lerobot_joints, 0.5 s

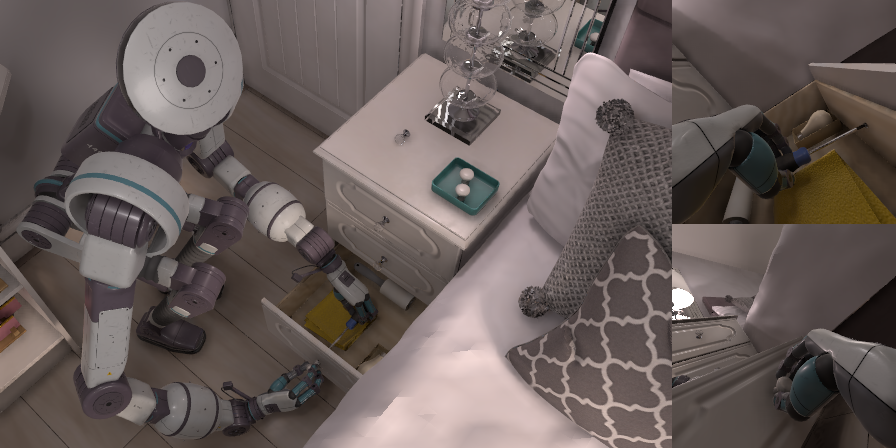R joints 31 30 -36 69 19 67 67, 492 -171 176, 46 89 -1, 77 -40 50, 21, tips 22 38 152, 34 78 154, 7 80 154. L joints 31 16 -27 110 0 -37 9, 590 22 192, 23 -12 -97, -88 40 -26, 25, tips 21 -34 153, 33 -78 154, 10 -80 154. Torso joints 87. Base. Camera 793 -895 2018, -15 55 -82, 97 23 -3
{"right_j1.pos": 31.2, "right_j2.pos": 29.9, "right_j3.pos": -36.0, "right_j4.pos": 68.5, "right_j5.pos": 19.0, "right_j6.pos": 67.1, "right_j7.pos": 66.7, "right_grip.pos": 18, "right_thumb_x.pos": 22.3, "right_thumb_y.pos": 37.7, "right_thumb_z.pos": 152.3, "right_index_x.pos": 33.9, "right_index_y.pos": 78.2, "right_index_z.pos": 154.0, "right_middle_x.pos": 7.4, "right_middle_y.pos": 80.0, "right_middle_z.pos": 153.9, "left_j1.pos": 30.9, "left_j2.pos": 16.5, "left_j3.pos": -26.9, "left_j4.pos": 109.6, "left_j5.pos": 0.2, "left_j6.pos": -36.5, "left_j7.pos": 9.2, "left_grip.pos": 21, "left_thumb_x.pos": 20.8, "left_thumb_y.pos": -33.8, "left_thumb_z.pos": 153.0, "left_index_x.pos": 32.9, "left_index_y.pos": -77.6, "left_index_z.pos": 154.3, "left_middle_x.pos": 10.0, "left_middle_y.pos": -80.1, "left_middle_z.pos": 154.0, "t1.pos": 86.8, "forward.pos": 0.0, "left.pos": 0.0, "turn_left.pos": 0.0}

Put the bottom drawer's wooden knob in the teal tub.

{"right_j1.pos": 36.4, "right_j2.pos": 26.8, "right_j3.pos": -35.3, "right_j4.pos": 58.0, "right_j5.pos": 10.0, "right_j6.pos": 83.4, "right_j7.pos": 55.5, "right_grip.pos": 5, "right_thumb_x.pos": 24.9, "right_thumb_y.pos": 70.7, "right_thumb_z.pos": 139.8, "right_index_x.pos": 31.0, "right_index_y.pos": 61.3, "right_index_z.pos": 148.1, "right_middle_x.pos": 7.3, "right_middle_y.pos": 61.9, "right_middle_z.pos": 145.9, "left_j1.pos": 30.9, "left_j2.pos": 16.6, "left_j3.pos": -27.2, "left_j4.pos": 109.6, "left_j5.pos": 0.5, "left_j6.pos": -36.5, "left_j7.pos": 9.1, "left_grip.pos": 8, "left_thumb_x.pos": 24.3, "left_thumb_y.pos": -72.7, "left_thumb_z.pos": 138.0, "left_index_x.pos": 30.7, "left_index_y.pos": -60.4, "left_index_z.pos": 148.2, "left_middle_x.pos": 8.3, "left_middle_y.pos": -63.3, "left_middle_z.pos": 147.4, "t1.pos": 86.8, "forward.pos": -0.1, "left.pos": 0.0, "turn_left.pos": 0.0}
